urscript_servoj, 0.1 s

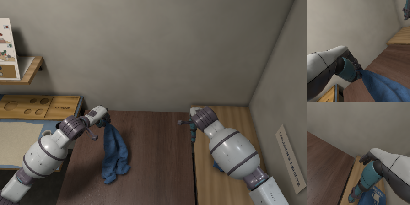R joints 73 74 -39 108 -123 70 -139, 722 -501 237, 0 0 -100, 98 -21 0, 119, tips 21 -14 152, 30 130 154, 6 130 155. L joints 78 23 -47 105 30 -68 27, 813 -57 230, 29 -16 -94, -82 47 -33, 0, tips 21 -46 154, 31 -64 155, 6 -60 154. Torso joints 421. Base. Camera 55 -253 1218, 66 -5 -75, -10 -100 -2
servoj([1.2662, 1.2997, -0.6761, 1.8797, -2.1388, 1.2302, -2.4177]) # right
rq_move(0) # right
set_thumb([0.021, -0.014, 0.152]) # right
set_index([0.030, 0.130, 0.154]) # right
set_middle([0.006, 0.130, 0.155]) # right
servoj([1.3563, 0.4030, -0.8130, 1.8402, 0.5253, -1.1890, 0.4710]) # left
rq_move(255) # left
set_thumb([0.021, -0.046, 0.154]) # left
set_index([0.031, -0.064, 0.155]) # left
set_middle([0.006, -0.060, 0.154]) # left
set_torso([0.421])
set_base([0.000, 0.000, 0.0000])

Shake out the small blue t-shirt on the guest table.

servoj([1.2636, 1.3000, -0.6769, 1.8789, -2.1387, 1.2269, -2.4173]) # right
servoj([1.3778, 0.3739, -0.8421, 1.7205, 0.5458, -1.1427, 0.4334]) # left
set_thumb([0.025, -0.082, 0.139]) # left
set_index([0.028, -0.038, 0.143]) # left
set_middle([0.007, -0.050, 0.149]) # left
set_torso([0.422])
